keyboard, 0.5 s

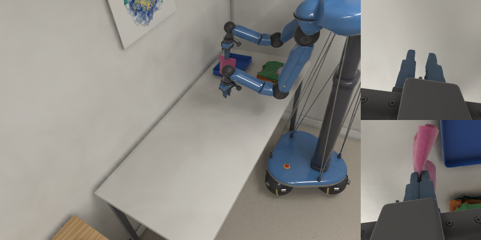R 164 1061 1739, -13 99 -2, 54 9 84, 4. L 120 1145 1422, -6 97 24, 83 -9 55, 20. Base. Camera 2086, -11 68 73, 99 16 0

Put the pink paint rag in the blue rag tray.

R> a35 r18 w26 j1 x4
